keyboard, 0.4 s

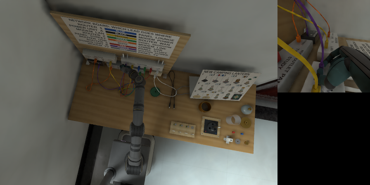R -86 1156 433, -2 63 77, -97 -21 15, 2, tips 18 28 91, 16 47 91, 5 38 52. Base. Camera 1356, 1 98 19, 100 -1 0

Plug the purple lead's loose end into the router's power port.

> a2 r4 s6 z2 thumb 0 -26 16 index -4 21 16
